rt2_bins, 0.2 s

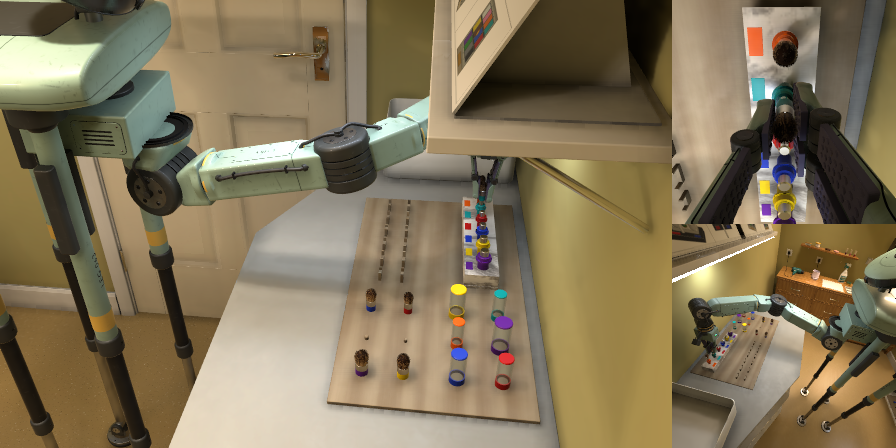R 829 220 108, 0 0 -100, 100 1 0, 13. Base. Camera 735 -1012 868, -15 81 -57, 99 16 -3

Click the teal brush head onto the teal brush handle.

0 128 128 124 128 128 128 238 128 128 128
